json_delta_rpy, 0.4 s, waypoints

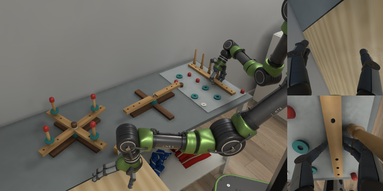R 350 -503 26, 0 0 -100, -64 -77 0, 43, tips 0 -31 146, 12 30 147, -12 30 147. L 673 471 152, 49 21 -85, -78 -33 -53, 126, tips 0 75 145, 12 -74 147, -12 -74 147. Base. Camera 398 1017 1033, 22 -76 -62, -96 -29 1

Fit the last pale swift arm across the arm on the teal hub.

{"right": {"position": {"x": -0.7, "y": -0.4, "z": -1.1}, "grip": 0.25, "thumb": {"thumb_x": 0.0, "thumb_y": 10.1, "thumb_z": -2.5}, "index": {"index_x": 0.0, "index_y": -8.5, "index_z": -2.0}, "middle": {"middle_x": 0.0, "middle_y": -8.0, "middle_z": -2.0}}, "left": {"position": {"x": -0.7, "y": 0.4, "z": -0.3}, "rotation": {"roll": -0.3, "pitch": 0.1, "yaw": -0.5}}, "base": {"forward": 0.0, "left": 0.3, "turn_left": 0.0}}
